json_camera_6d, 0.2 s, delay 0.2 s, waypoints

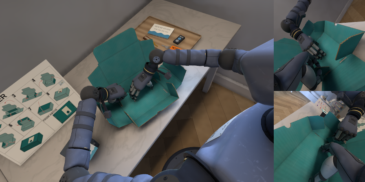R 34 13 933, 9 54 84, -81 54 -25, 96, tips 16 -10 123, 21 105 124, 4 101 126, -12 107 122, -28 103 103. L -88 46 886, 1 38 93, -83 52 -20, 0, tips 16 -36 107, 19 -50 108, 6 -46 63, -10 -41 57, -22 -42 51. Base. Camera 811, -13 -53 -84
{"right": {"position": [0.034, 0.013, 0.933], "rotation": [0.585, 0.653, -0.482, -0.806, 0.536, -0.252], "gripper": 0.096, "thumb": [0.016, -0.010, 0.123], "index": [0.021, 0.105, 0.124], "middle": [0.004, 0.101, 0.126], "ring": [-0.012, 0.107, 0.122], "little": [-0.028, 0.103, 0.103]}, "left": {"position": [-0.088, 0.046, 0.886], "rotation": [0.552, 0.770, -0.319, -0.834, 0.515, -0.199], "gripper": 0.000, "thumb": [0.016, -0.036, 0.107], "index": [0.019, -0.050, 0.108], "middle": [0.006, -0.046, 0.063], "ring": [-0.010, -0.041, 0.057], "little": [-0.022, -0.042, 0.051]}, "base": [0.000, 0.000, 0.000]}

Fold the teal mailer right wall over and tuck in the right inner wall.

{"right": {"position": [0.040, 0.018, 0.946], "rotation": [0.576, 0.647, -0.499, -0.807, 0.547, -0.223], "gripper": 0.094, "thumb": [0.019, -0.008, 0.123], "index": [0.021, 0.106, 0.125], "middle": [0.002, 0.098, 0.128], "ring": [-0.012, 0.107, 0.122], "little": [-0.028, 0.104, 0.102]}, "left": {"position": [-0.082, 0.058, 0.896], "rotation": [0.554, 0.768, -0.322, -0.833, 0.516, -0.201], "gripper": 0.000, "thumb": [0.021, -0.060, 0.089], "index": [0.024, -0.032, 0.092], "middle": [0.006, -0.045, 0.063], "ring": [-0.010, -0.042, 0.056], "little": [-0.021, -0.041, 0.052]}, "base": [0.000, 0.000, -0.001]}
